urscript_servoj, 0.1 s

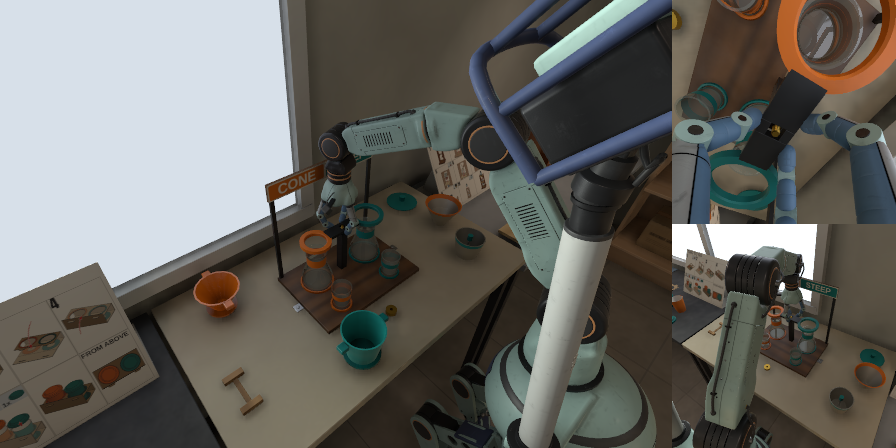R joints -17 23 81 -4 67 19, 506 151 172, -1 -1 -100, 100 -1 -1, 37, tips 0 -31 147, 20 14 145, -19 14 145. Torso joints 169. Base. Camera -103 675 841, 59 -49 -64, -64 -77 0
servoj([-0.2970, 0.3939, 1.4053, -0.0690, 1.1737, 0.3248])
rq_move(189)
set_thumb([0.000, -0.031, 0.147])
set_index([0.020, 0.014, 0.145])
set_middle([-0.019, 0.014, 0.145])
set_torso([0.169])
set_base([0.000, 0.000, 0.0000])

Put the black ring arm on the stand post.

servoj([-0.2964, 0.4004, 1.4016, -0.0712, 1.1747, 0.3259])
rq_move(215)
set_thumb([0.000, -0.021, 0.144])
set_index([0.016, 0.007, 0.143])
set_middle([-0.015, 0.009, 0.143])
set_base([0.000, 0.000, 0.0001])
